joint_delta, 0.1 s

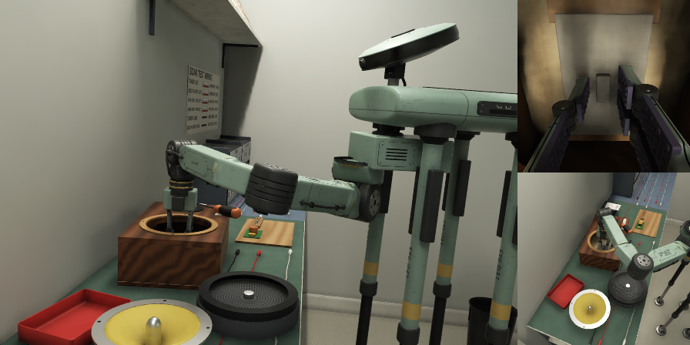R joints -48 100 83 109 79 93 34, 690 -63 78, 1 -1 -100, -100 10 -1, 28. Torso joints 612. Base. Camera 618 1108 462, -11 -98 -15, -99 10 7

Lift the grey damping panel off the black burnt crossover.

R500500500500500500500479 B500500500
